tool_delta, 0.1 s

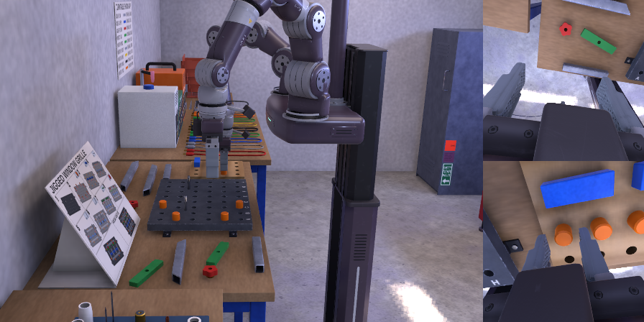R -59 636 2019, 0 100 0, -4 0 100, 40. L -64 390 1237, 0 100 0, -4 0 100, 94. Base. Camera 692, 0 29 96, 100 -2 0

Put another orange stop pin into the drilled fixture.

R500500513500500500500 L500500500 B500500500
